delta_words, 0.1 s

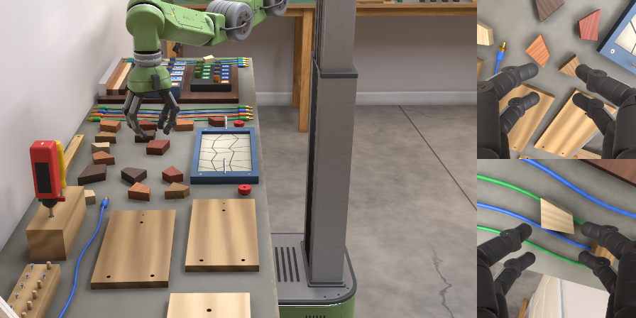R -286 621 2539, -1 100 0, -92 -1 -39, 51, tips 18 -33 146, 18 34 146, -18 34 146, -18 -34 147. L -198 514 1364, 0 100 0, 88 0 47, 39, tips 18 27 147, 18 -27 147, -18 -27 147, -18 27 147. Base. Camera 679, 0 40 92, 100 0 0

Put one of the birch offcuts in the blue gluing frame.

R left 1 down 18 tipleft 1 open 1t500500500i500500500m500500500r500500500 L right 0 open 1t500500500i500500500m500500500r500500500 B500500500
